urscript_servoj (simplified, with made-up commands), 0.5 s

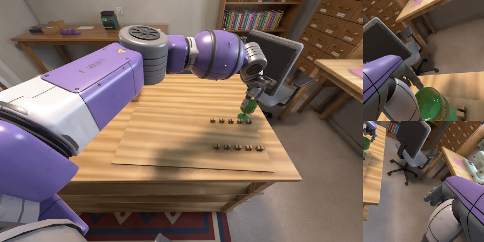R joints 90 112 -33 137 -81 71 -145, 345 -340 290, 0 0 -100, 100 0 0, 96, tips 15 -12 123, 21 106 124, 4 106 125, -13 107 122. L joints 120 16 -101 65 76 -47 32, 680 5 98, 0 0 -100, -91 41 0, 44, tips 15 -7 124, 15 -87 126, 7 -44 74, -10 -40 66. Torso joints 399. Base. Head 30 48. Camera 165 40 457, 58 34 -74, 50 -87 0
right: servoj([1.5660, 1.9575, -0.5698, 2.3901, -1.4083, 1.2349, -2.5353])
right: rq_move(0)
right: set_thumb([0.015, -0.012, 0.123])
right: set_index([0.021, 0.106, 0.124])
right: set_middle([0.004, 0.106, 0.125])
right: set_ring([-0.013, 0.107, 0.122])
left: servoj([2.0861, 0.2851, -1.7691, 1.1311, 1.3340, -0.8286, 0.5659])
left: rq_move(139)
left: set_thumb([0.015, -0.007, 0.124])
left: set_index([0.015, -0.087, 0.126])
left: set_middle([0.007, -0.044, 0.074])
left: set_ring([-0.010, -0.040, 0.066])
set_torso([0.399])
set_base([0.000, 0.000, 0.0000])
set_head([0.5248, 0.8367])

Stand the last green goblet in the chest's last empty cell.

left: servoj([2.0862, 0.2846, -1.7690, 1.1315, 1.3325, -0.8282, 0.5672])
left: rq_move(161)
left: set_thumb([0.015, -0.013, 0.124])
left: set_index([0.015, -0.081, 0.126])
left: set_ring([-0.010, -0.041, 0.065])
